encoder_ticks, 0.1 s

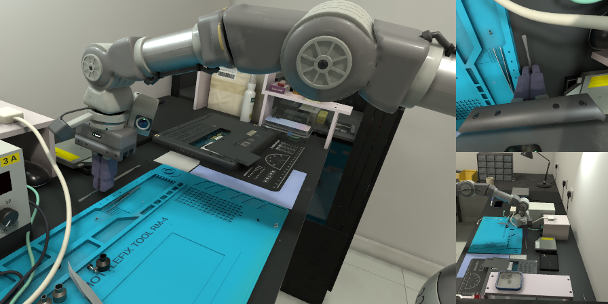R joints -6 77 -14 34 15 65 83, 736 22 25, 7 0 -100, 99 7 7, 5. Torso joints 83. Camera 356 418 349, 31 -86 -40, -91 -39 16
1983,2928,1890,2438,2217,2790,2993,5,83

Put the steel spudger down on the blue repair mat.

1985,2947,1891,2421,2218,2786,2994,0,83
